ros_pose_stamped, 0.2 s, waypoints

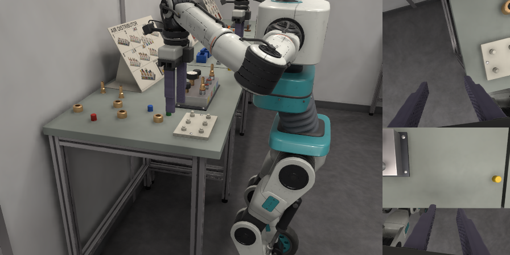R 300 -399 1028, 0 0 -100, -5 -100 0, 40. L 299 400 1028, 0 0 -100, 0 -100 0, 68. Base. Camera -37 1248 1390, 29 -85 -43, -94 -33 2
right_pose: {position: {x: 0.2998, y: -0.3994, z: 1.0279}, orientation: {x: -1.000, y: 0.023, z: 0.001, w: 0.000}}
right_gripper: {position: 0.0395}
left_pose: {position: {x: 0.2991, y: 0.4003, z: 1.0284}, orientation: {x: 1.000, y: 0.000, z: 0.000, w: 0.001}}
left_gripper: {position: 0.0677}
base: {forward: 0.0000, left: 0.0000, turn_left: 0.000}

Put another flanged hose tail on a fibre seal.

right_pose: {position: {x: 0.2997, y: -0.3999, z: 1.0279}, orientation: {x: -1.000, y: 0.023, z: 0.000, w: 0.000}}
left_pose: {position: {x: 0.2995, y: 0.4003, z: 1.0285}, orientation: {x: 1.000, y: 0.000, z: 0.000, w: 0.001}}
base: {forward: -0.0016, left: 0.0000, turn_left: -0.044}
